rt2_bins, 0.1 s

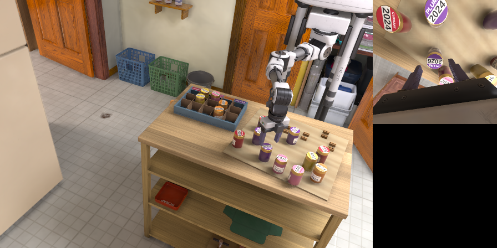R 915 -84 956, 0 0 -100, -71 71 0, 66. Base. Camera 1989 -33 1783, -74 -30 -60, -42 91 6

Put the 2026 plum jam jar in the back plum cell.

0 128 128 123 128 128 128 102 128 128 128
